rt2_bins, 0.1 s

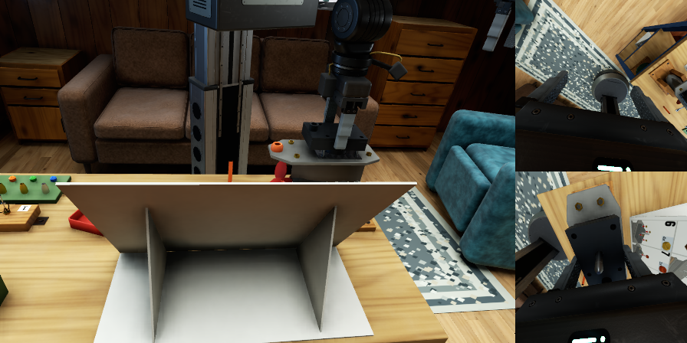R 532 -153 209, 0 0 -100, 86 -51 0, 70. L 608 280 369, 0 0 -100, 0 -100 0, 110. Base. Camera 899 -651 484, -64 55 -54, 60 79 8

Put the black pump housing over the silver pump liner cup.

0 128 127 128 127 128 125 117 128 128 128 128 128 128 0 128 128 128
